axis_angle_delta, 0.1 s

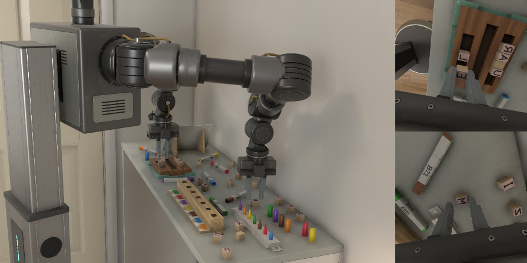R 452 -322 42, 0 0 -100, 84 -54 0, 29. L 393 102 66, 0 0 -100, 95 -32 0, 19. Base. Camera -524 -1244 597, 60 75 -26, 78 -62 3

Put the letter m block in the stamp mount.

right position: 0.1 -0.1 -0.2; rotation: -0.18 0.25 0.95 1.8
left position: 0.0 0.2 -0.5; rotation: 0.24 -0.97 0.00 0.2; gripper: 0.8
base: 0.0 0.0 0.0
